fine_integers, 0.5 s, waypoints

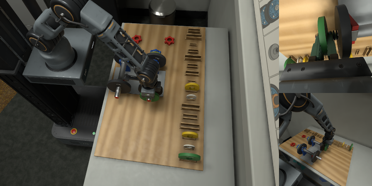R 503 -140 123, 0 0 -100, 3 100 0, 12. Base. Camera 575 -585 1006, -12 45 -89, 99 12 -7
50271,-14016,12287,-431,-31368,-41,1198,0,0,0

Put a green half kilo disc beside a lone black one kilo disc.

50250,-13340,12480,-436,-31386,-36,2719,-1,0,-1
